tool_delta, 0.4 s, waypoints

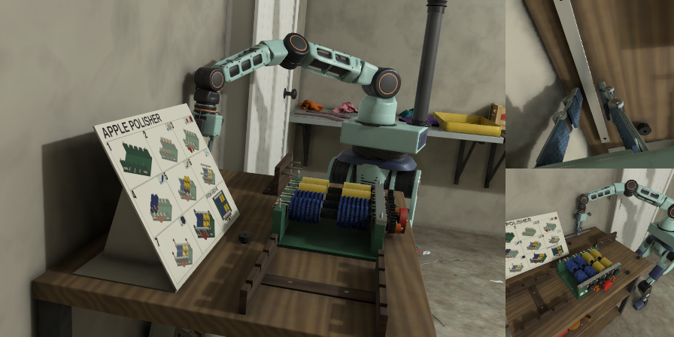R -141 365 1387, -9 99 -12, 97 5 -24, 32. Base. Camera 400, 2 23 97, 100 -7 0

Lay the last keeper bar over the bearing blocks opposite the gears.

R500500509500500499500 B500500500
